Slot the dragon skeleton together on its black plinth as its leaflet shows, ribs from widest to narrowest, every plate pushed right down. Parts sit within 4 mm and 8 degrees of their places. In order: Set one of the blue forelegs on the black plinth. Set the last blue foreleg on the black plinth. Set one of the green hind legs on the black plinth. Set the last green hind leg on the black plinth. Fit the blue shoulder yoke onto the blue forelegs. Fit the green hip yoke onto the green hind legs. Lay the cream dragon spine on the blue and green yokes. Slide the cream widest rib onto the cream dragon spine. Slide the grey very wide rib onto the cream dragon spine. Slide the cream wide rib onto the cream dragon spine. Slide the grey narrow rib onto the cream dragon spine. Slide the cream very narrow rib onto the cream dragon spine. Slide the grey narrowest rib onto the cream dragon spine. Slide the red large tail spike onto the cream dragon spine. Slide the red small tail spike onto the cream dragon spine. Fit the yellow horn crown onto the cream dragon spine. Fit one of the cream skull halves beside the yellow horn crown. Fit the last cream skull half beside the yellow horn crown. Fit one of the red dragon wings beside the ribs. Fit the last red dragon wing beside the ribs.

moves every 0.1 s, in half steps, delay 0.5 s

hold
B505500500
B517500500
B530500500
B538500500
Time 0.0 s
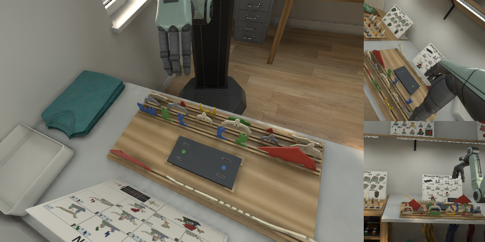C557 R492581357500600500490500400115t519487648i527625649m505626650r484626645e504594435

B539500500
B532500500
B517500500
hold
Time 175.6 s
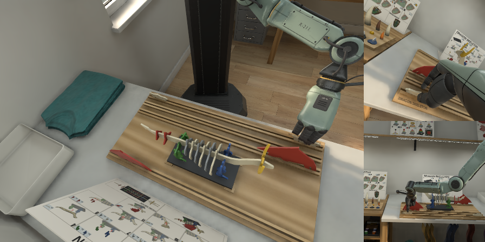C557 R584648320503600492442495419005t520539649i521573650m508552589r486548579e547573420

Rt500503499i501497499
Rt500506497i501494497m500500498r500500499
Rt501509496i502490496m500500496r500500496
Rt501512496i501491496
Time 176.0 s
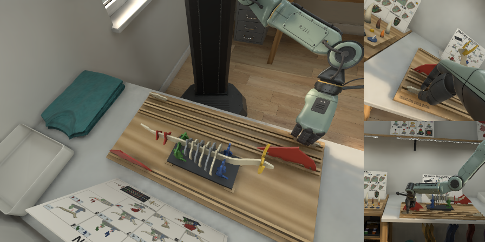C557 R584650320503600492442495419000t520545649i522568651m508552589r486548579e548572419

Ri501490496m500500496r500500496
Rm500500496r500500497
R500498500i502489496m500500496r500500497
R500490500m500500496r500501497
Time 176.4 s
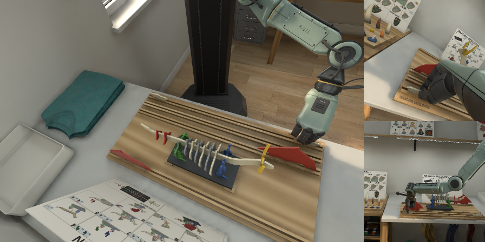C557 R584650320503600492442495419000t520546649i522565651m508553588r486548579e548572419

R500478500
R498458500t502510497m500500496r500501497
R494440498
R485422491500500502500m500501497r500501497
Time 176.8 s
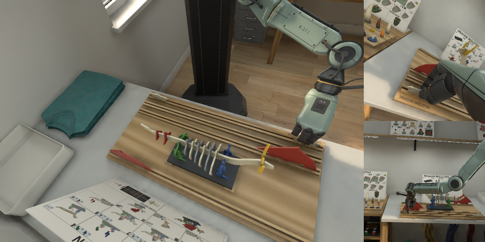C557 R584650320503600492442495419000t519547648i522566650m508553583r486549574e548572419

R475410484502500504500
R466406477502500504500
R458408471502500506500m500501499r500501499
R450410466501500508500
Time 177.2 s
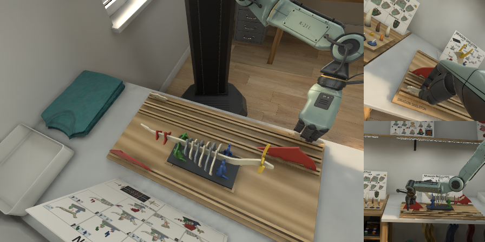C557 R584643320503600492442495419000t519547648i522566650m508553578r486550570e547573420

R447412462501500508500
R445418462501500510500
R439424459501500510500
R435428457501500510500
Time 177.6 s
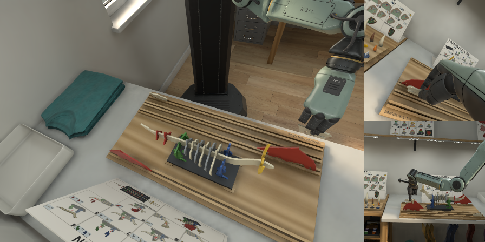C557 R578624316501600492442494419000t520547648i522566650m508554576r486551568e545574420

R431434455501500508500
R427448452501500508500
R428464450501500508500
R437498457
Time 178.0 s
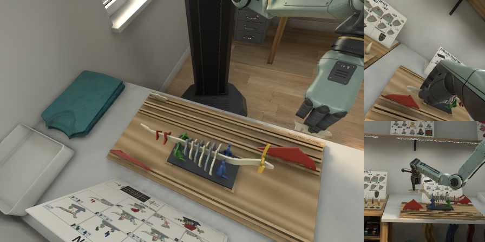C557 R566605308494600493443491418000t520547649i522566650m508555576r486551567e543571414

R452528468500500504500
R471550484
R490554493
R498544500
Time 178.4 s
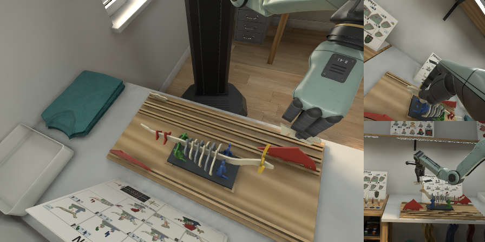C557 R550592297488599494444489418000t520547649i522566650m508555576r486551567e540566405

R500526502
R500512502
hold
hold
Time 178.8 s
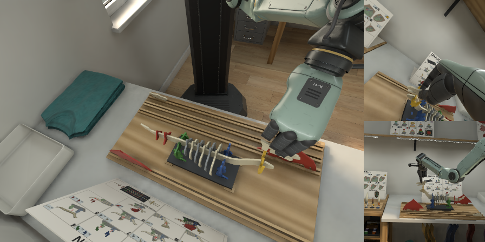C557 R540598291486599495444488418000t520547649i522566650m508555576r486551567e536564401

hold
R500502498
R498506498504500498500
R498508498506498496500
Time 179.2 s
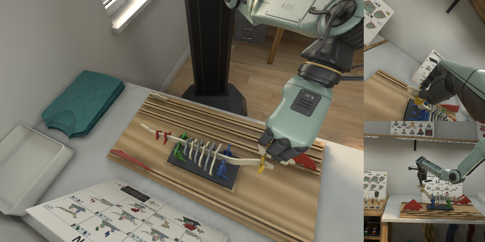C557 R540603291486599495444487418000t520547649i522566650m508555576r486551567e536565402

R498508500
R500510500
R500510500
R502510500
R500510502
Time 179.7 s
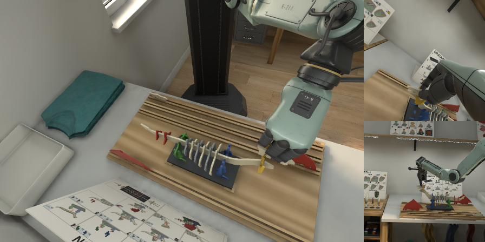C557 R540604291486599496444489418000t520547649i522566650m508555576r486551567e536565402

R500508502
hold
R500500500
hold
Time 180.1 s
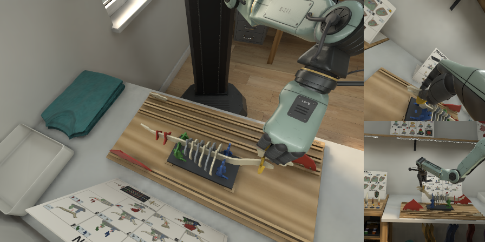C557 R540606291487599497445490417000t520547649i522566650m508555576r486551567e535565401

hold
R500502500
R500506500t503510497
R500510500
R502510500
R500510500
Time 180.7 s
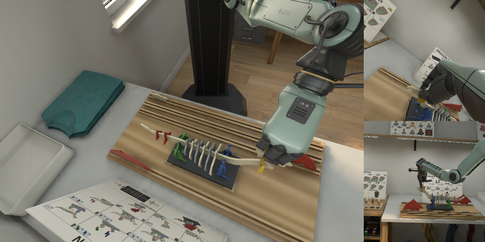C557 R540608291487599497445490417000t520547649i522566650m508555576r486551567e535565402

R500510500
R500508500
hold
hold
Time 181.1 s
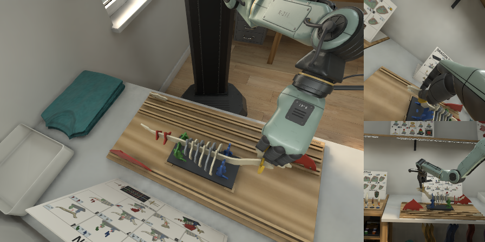C557 R540609291487599497445490417000t520547649i522566650m508555576r486551567e535565402

hold
R500500500t501505498i501494498
R500502500t501500500i500499500
Rt500499500i500501500
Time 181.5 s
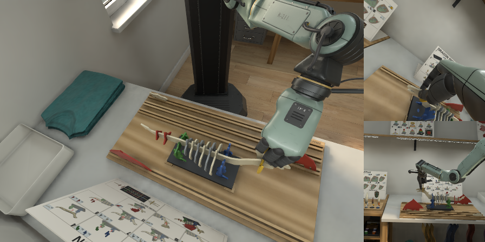C557 R540611291487599497445490417000t520547649i522566650m508555576r486551567e535565402

hold
Rt500499500i500501500
Ri500501500
Rt500496500i499505500
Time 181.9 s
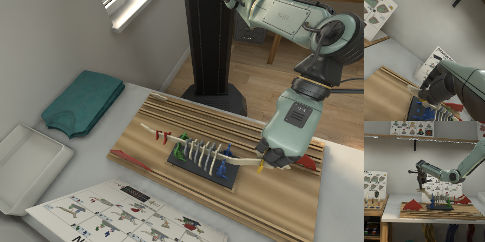C557 R540611291487599497445490417000t520547649i522566650m508555576r486551567e535565402

hold
Ri500503500m500500502r500499503
R500496500i500501500m500498508r500499506
R500486500t500499500m500499505r500499506
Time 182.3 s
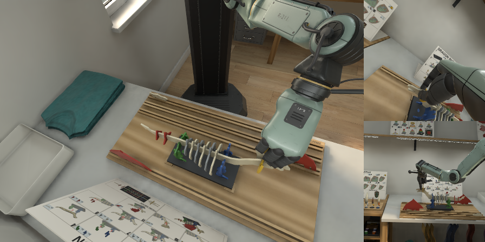C557 R540612291487599497445490417000t520545649i522568651m508555576r486551567e535565402

R500472500t499498500i499501500m500499508r500499507
R500460500m500501504r500499506
R498454502m500501504r500499505
R496448504m500500503r500499503
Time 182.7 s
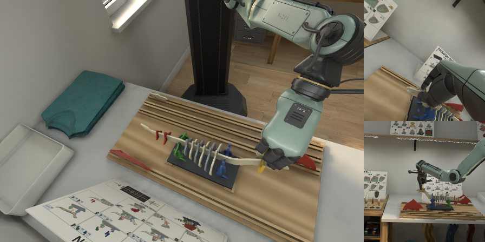C557 R540612291487599497445490417003t520541649i522572651m508554577r486551569e535565402

R485448515
R467452536
R448466556m500500502
R433482567500502498500
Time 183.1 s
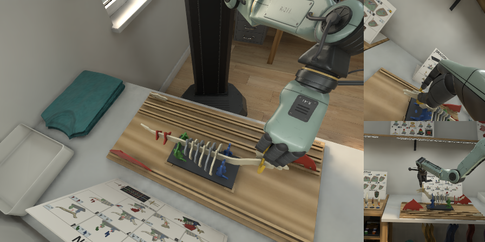C557 R541605291487599497445490417005t519539649i521573651m508553585r486549578e535565401

R428498575
R426508577502500498500
R426516577502500498500m500499500
R428520575500502498500
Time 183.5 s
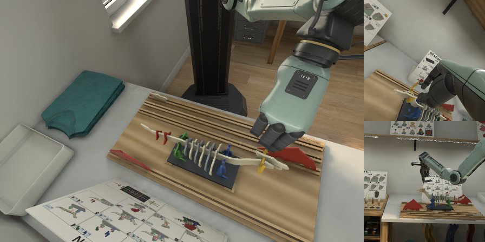C557 R536594296487599496445490417004t519539649i521573651m508553588r486548580e534567403

R428524575500502496500
R426526575500500496500
R428528575500500496500
R430530575500502496500
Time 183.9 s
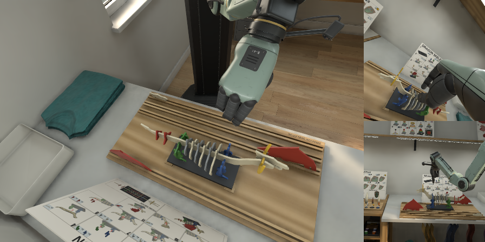C557 R520593313489599496444491417005t519539649i521573651m508553589r486548580e525576416

R430532573498502496500
R430534573498500496500
R432536573498500496500
R432538571500502496500
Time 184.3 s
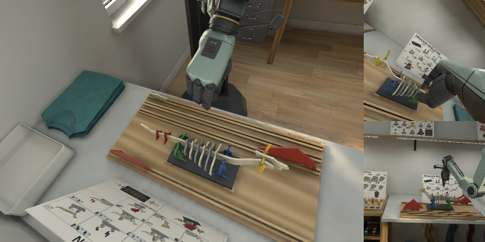C557 R504599329493600495444492418004t519539649i521573651m508552590r486548580e518584433

R433540569500502496500
R435542569
R435546569498500498500
R437548567498502498500
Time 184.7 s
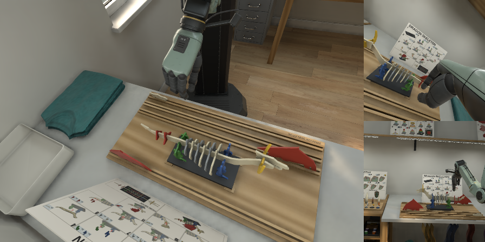C557 R489606345496600494443493418004t519539649i521573651m508552589r486548580e514588451

R437552567500502498500
R439556566500500498500
R441560560
R448564554500502500500
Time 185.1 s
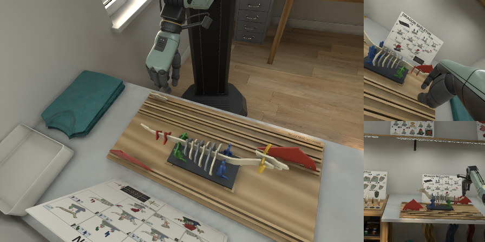C557 R474615361500600493443494418004t519539649i521573651m508552589r486548580e516588466

R458562545
R474556530
R487546515
R494532506
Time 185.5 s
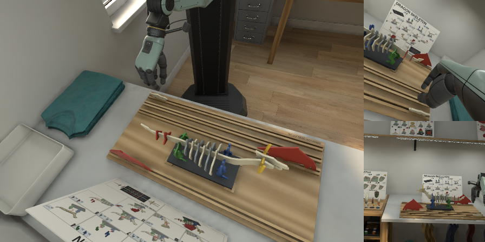C557 R460627375503600492443495418004t519539649i521573651m508552589r486548580e523588474

R498518502500500500500
R500508500
hold
hold
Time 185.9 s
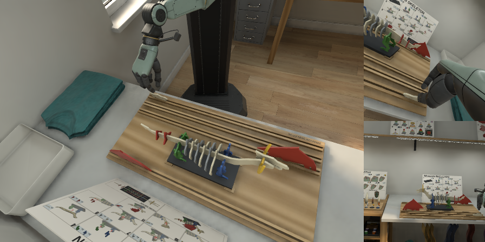C557 R452640384503600492442495419004t519539649i521573651m508552589r486548580e527587474

R500504500
R502510500
R502516498
R500520498
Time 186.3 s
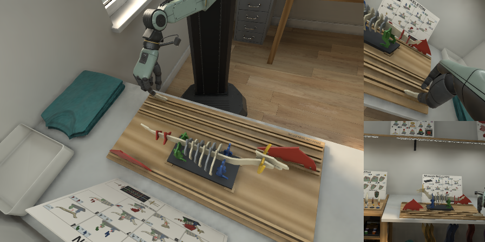C557 R452643384503600492442495419004t519539649i521573651m508552589r486548580e527587474

R500522500
R500518500t500502500i500497500
R500514500t500505500i501494500
R500508500t500505500i501493500
Rt500505500i501493500
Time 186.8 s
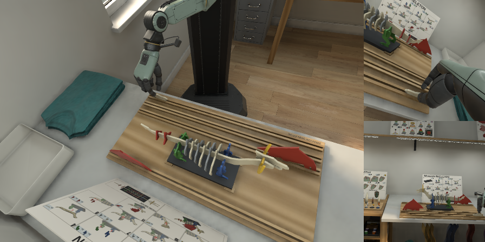C557 R452645384503600492442495419004t519539649i521573651m508552589r486548580e527587474

Rt500505500i501494500
Rt500501500i500496499
Rt501504498i501494498m500500499r500500499
Rt501508497i501491497m500500497r500500497
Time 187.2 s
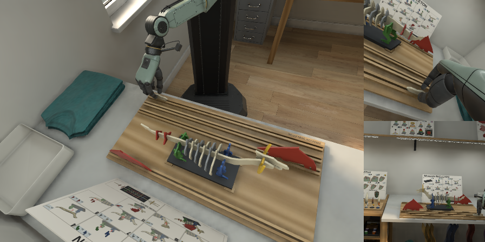C557 R452650384503600492442495419001t519541649i521570651m508552589r486548580e527587474

Rt501511496i502489496m500500496r500500496
Rm500500496
Rt501511497m500500496r500500497
R500498500m500500496r500500497
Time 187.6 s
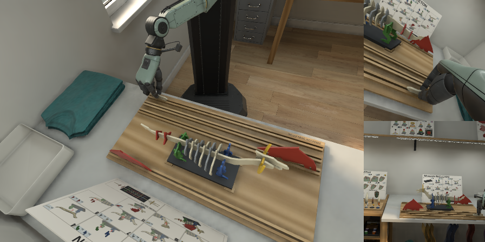C557 R452650384503600492442495419000t519545649i522565651m508552589r486548580e527587474

R500490500i502489496m500500496r500500497
R500478500m500500496r500501497
R502458496m500500496r500501497
R509440491
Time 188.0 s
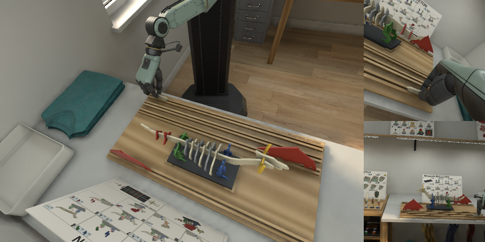C557 R452650384503600492442495419000t519545648i522564650m508552585r487548576e527587474

R522426476m500501497r500501497
R535422461502500502500
R544424447
R551432440m500501499r500502499
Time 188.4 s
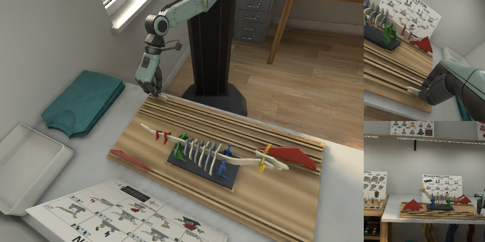C557 R452648384503600492442495419000t519546649i522564650m508552580r487549572e527587474

R555438434500500502500
R559444430502500502500
R562448428502498502500
R564452427502498502500
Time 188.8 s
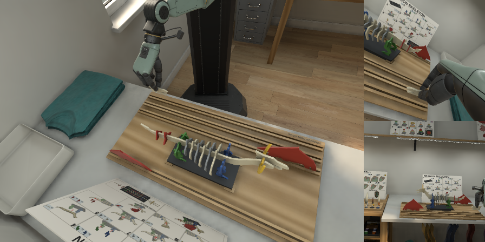C557 R456632379502600493442495419000t519546649i523564650m508553577r486550569e525587475

R564456427502500502500
R564458425502500504500
R566460425502500504500
R566464425502500504500
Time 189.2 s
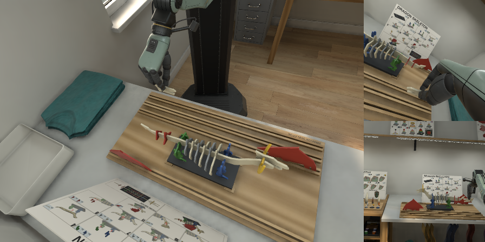C557 R469618365499600494442494419000t519546649i523564650m508554576r486552568e519588470

R568466423502498504500
R568468423502498504500
R568470423502500504500
R568472423502500504500
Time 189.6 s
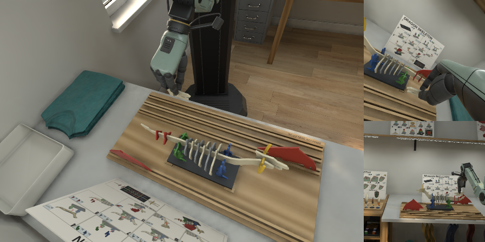C557 R483608349496600495442494419000t519546649i523564650m508554576r486552568e514588456

R568474421502500504500
R568478421502500504500t502510497
R570482421
R570486421500498502500
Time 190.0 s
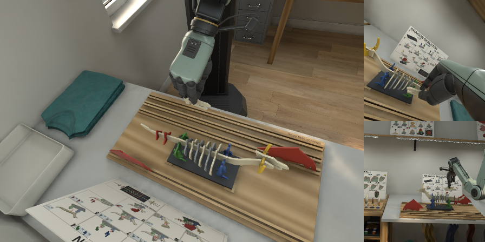C557 R497601332492600497442493419000t519546649i523564650m508554576r486552568e516585437

R568490421500498504500
R568498421
R566510425500500502500
R559522432
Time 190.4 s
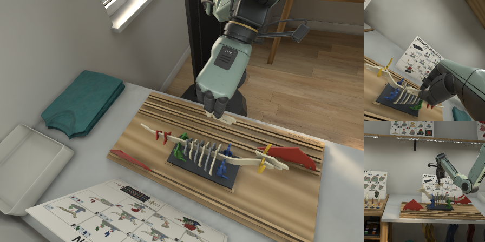C557 R512595314488599499442492419000t519546649i523564650m508554576r486552568e522578419

R542534451
R524540470
R509536487
R500524498
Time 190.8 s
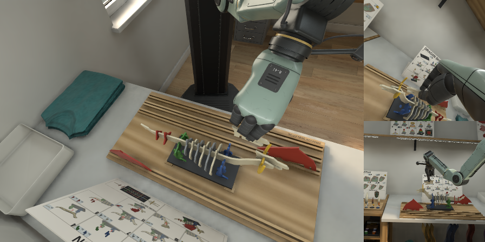C557 R528593297486599500443492418000t520546649i523564650m508554576r486552568e530567403

R498514502
hold
hold
hold
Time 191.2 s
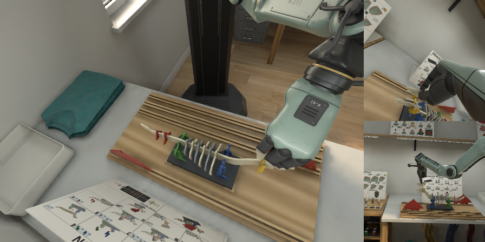C557 R538600285485599501443492418000t520546649i523564650m508554576r486552568e536558394

hold
R500502502500504502500
R500506502498506502500
R500508500498504502500
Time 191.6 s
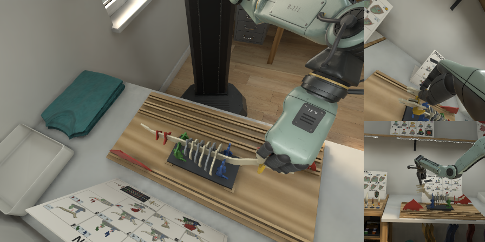C557 R538603285485599500443491418000t520546649i523564650m508554576r486552568e536559394

R500510500
R500510500
R498510500
R498510500
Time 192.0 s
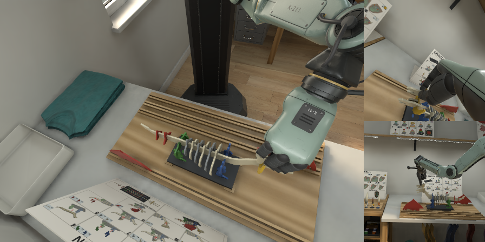C557 R538604285485599500441491420000t520546649i523564650m508554576r486552568e536559394

R500508500
hold
Rt503511497i501490497
hold
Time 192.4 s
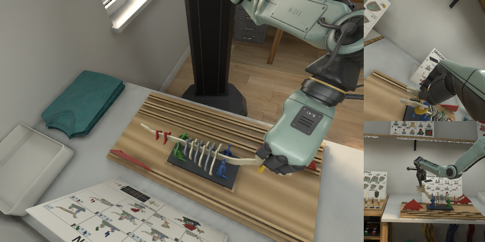C557 R538606285484599499441490420000t520546649i523564650m508554576r486552568e537559394

hold
R500502502
R500506502
R500510500
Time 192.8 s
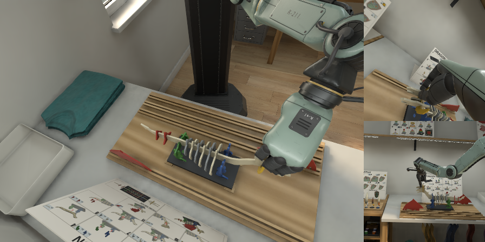C557 R538607285484599499440490420000t520546649i523564650m508554576r486552568e537559395

R500510500
R498508500
R498508500
R500510500
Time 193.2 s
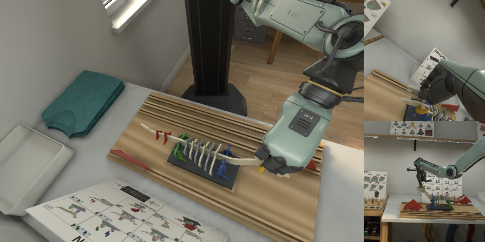C557 R538608285484599499440490420000t520546649i522565651m508554576r486552568e537559395

R500512502
R498510502
hold
Rt501510496i502489496
